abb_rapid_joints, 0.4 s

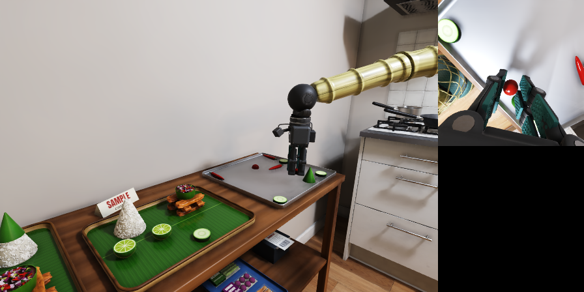R joints 144 61 31 112 -71 -74 16, 653 -422 913, 0 0 -100, 34 -94 0, 26. Torso joints 519. Camera 490 369 1195, 49 -83 -26, -86 -50 0
MoveAbsJ [143.9,60.5,31.1,112.1,-71.1,-73.6,16.2], vmax, fine, tool0;
g_MoveTo 26.1;
Set_torso [518.8];

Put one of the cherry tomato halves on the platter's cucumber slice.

MoveAbsJ [142.4,55.4,34.1,111.7,-67.7,-72.6,20.0], vmax, fine, tool0;
g_MoveTo 24.3;
